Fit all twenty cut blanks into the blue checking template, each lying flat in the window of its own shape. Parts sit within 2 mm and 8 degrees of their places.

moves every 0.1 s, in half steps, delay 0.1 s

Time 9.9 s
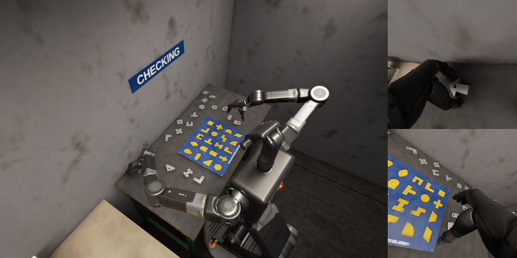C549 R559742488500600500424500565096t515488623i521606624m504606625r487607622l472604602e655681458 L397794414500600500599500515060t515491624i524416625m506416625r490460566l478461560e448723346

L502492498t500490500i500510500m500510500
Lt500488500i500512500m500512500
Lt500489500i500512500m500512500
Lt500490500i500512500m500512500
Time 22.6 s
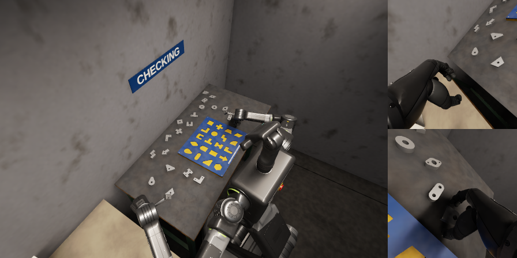C549 R572794518500600500532500595063t515508624i524587626m506586625r490540566l478539559e640744470 L435743337500600500563500422044t515483624i524424625m507424625r490460566l479461559e485719252

Rt500512500i500489500m500488500
R500498502t500511500i500488500m500488500
Rt500509500i500488500m500489500
Rt500509500i500494500m500495500
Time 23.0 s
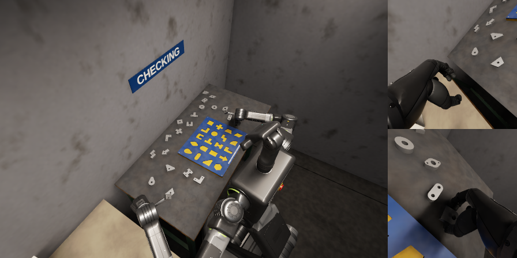C549 R572794518500600500532500595036t515521624i524572626m506571625r490540566l478539559e640744471 L435743337500600500563500422044t515483624i524424625m507424625r490460566l479461559e485719252

Rt500498500i500497500m500499500
R500498500t501511497i499494498m500494497r500500499l501500499
R498494500500498498500t502523493i498488496m500488495r500500497l501500497
R491480495500490498500t503533489i498484495m499484494
R482466485500478500500r500500497
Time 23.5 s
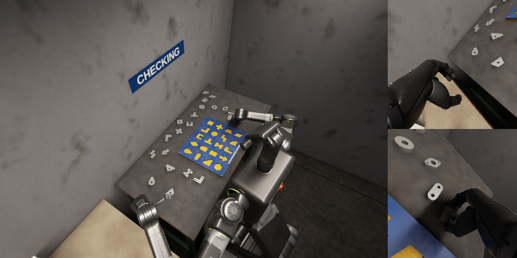C549 R572793518501600500530500595032t516522624i523570625m506569625r490540564l479539557e640744471 L435743337500600500563500422044t515483624i524424625m507424625r490460566l479461559e485719252

R468462469500458500500t503533489i498483495m499484494r500500497l501500498
R454468455498442500500l501500498
R444474448500430500500t502532489r500500497l500500498
R439478445500424502500t502531490i499484496m500485495r500501497l500500498
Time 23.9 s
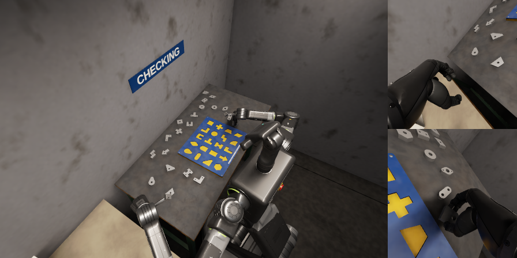C549 R565787512501600500502500600032t516522624i523569625m506569625r490540561l479539555e642739471 L435743337500600500563500422044t515483624i524424625m507424625r490460566l479461559e485719252

R439480443500422500500t502529491m500486495l500500498
R439482443498422500500t502528491i499485496r500501497l500501498
R437482441498422500500t502527492i498486497m500487496
R437484443498422502500t502525493i498487497r500501498l500501499
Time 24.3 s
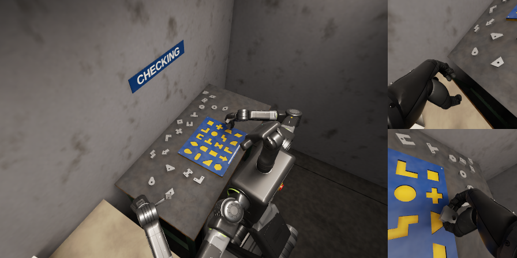C549 R552783500501600500447501585032t515522624i524569625m506569625r490541557l478540552e644734472 L435743337500600500563500422044t515483624i524424625m507424625r490460566l479461559e485719252

R437486443500422502500m500488496l500501499
R439486443500422502500t501523494i499488497r500501499
R439486443500422502500t501522494m499489496r500501499l500501499
R439488445498424502500t501521494i499489497
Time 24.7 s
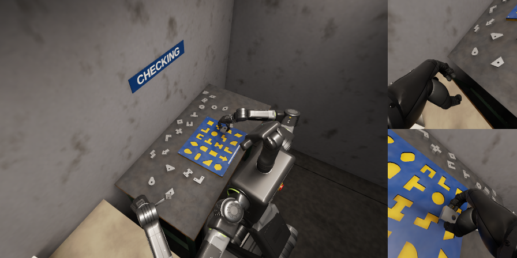C549 R542781490501600500415500553032t515522624i524569626m507569625r490542556l478541551e642735473 L435743337500600500563500422044t515483624i524424625m507424625r490460566l479461559e485719252

R439490445498422500500r500501499
R437492445498422500500
R439494443500422500500t502523494i498489497
R439498443500422502500t502525494i498488497m500488496
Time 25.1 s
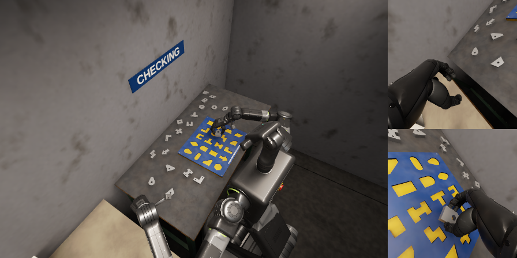C549 R530780479501600500400501505032t515522624i524569626m506569625r490543556l478542551e632742476 L435743337500600500563500422044t515483624i524424625m507424625r490460566l479461559e485719252

R439500443500422502500
R439504443498422500500
R439506443500424500500
R441510444500424500500
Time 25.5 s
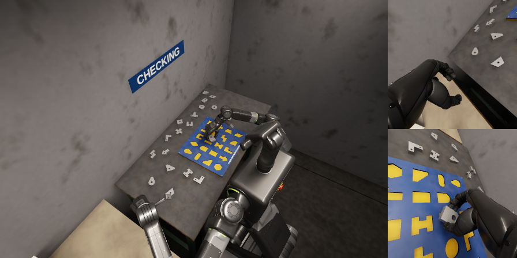C549 R518780469501600500411501455032t515522624i524569626m507569625r490543556l478542551e615750478 L435743337500600500563500422044t515483624i524424625m507424625r490460566l479461559e485719252

R446514448500430502500t502523494
R454516455500438500500
R468522469500456500500
R478526481500472500500
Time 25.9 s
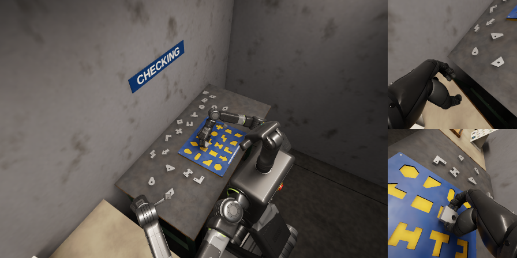C549 R508783459501600500439500421032t515522624i524569626m507569625r490543556l478542551e596754477 L435744337500600500563500422044t515483624i524424625m507424625r490460566l479461559e485719252

R491524491498486500500
R498518498
R502508500500500502500
hold
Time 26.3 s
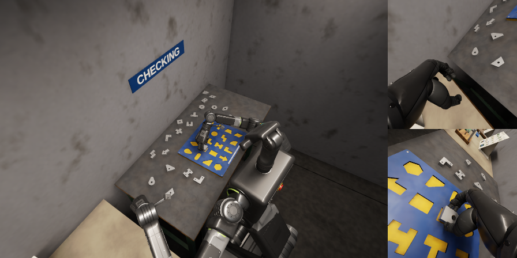C549 R506788457501600499447500415032t515522624i524569626m507569625r490543556l478542551e590756476 L435744337500600500563500422044t515483624i524424625m507424625r490460566l479461559e485719252

hold
R502498502500500500500
hold
R504500503
R506502501502502502500
R506506501t503522494i499489497m499489496
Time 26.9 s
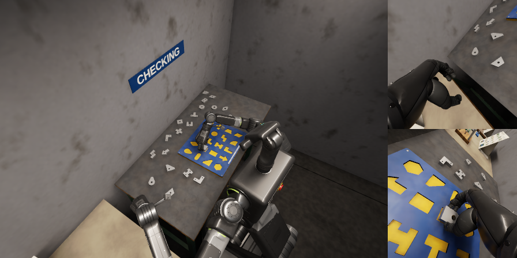C549 R506788457500600500446500416032t515522624i524569626m507569625r490543556l478542551e591756476 L435744337500600500563500422044t515483624i524424625m507424625r490460566l479461559e485719252

R504508501
R502508500500500502500
hold
Rt502524493i499488497m500488496
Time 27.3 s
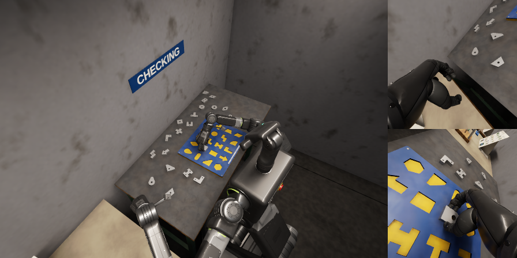C549 R507790457499600501446500416032t516522624i524569626m506569625r490543556l478542551e592757475 L435744336500600500563500422044t515483624i524424625m507424625r490460566l479461559e485719252

hold
hold
R502502502t501513497i499494498m499494498
Rt500499500i499500500m499500500
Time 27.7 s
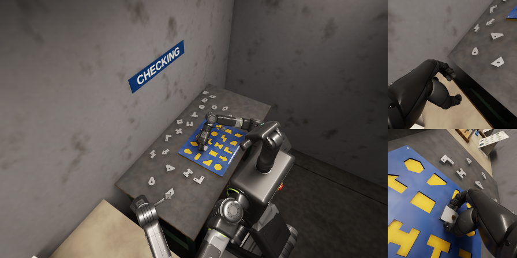C549 R507790457498600501446500416032t516522624i524569625m507569625r490543556l478542551e593757475 L435744337500600500563500422044t515483624i524424625m507424625r490460566l479461559e485719252

R502500502i500501500m500501500
R502496502t500498500i500502500m500502500
R502484502t500498500i500502500m500502500
R498472502500502500500t500498500i500503500m500502500
